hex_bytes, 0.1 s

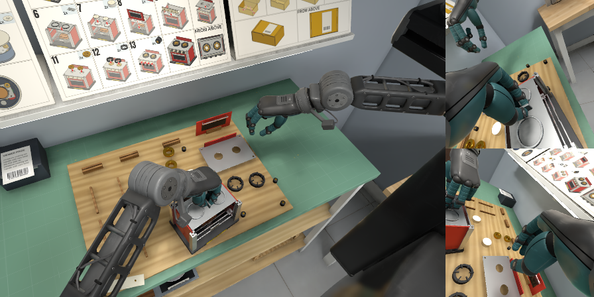R 149 586 526, -26 96 4, -96 -27 11, 15, tips 15 32 125, 24 62 125, 7 62 125, -10 40 66. L 18 658 344, 9 100 3, -74 9 -67, 0, tips 15 -37 124, 23 -51 125, 6 -53 125, -11 -43 56. Base. Camera 798, 7 79 61, 100 -9 0

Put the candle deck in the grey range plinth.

800800800800800800D738008008008008008008008008008008008007EB80C80E800800800FFF800800800800800800800800800800800800800800800
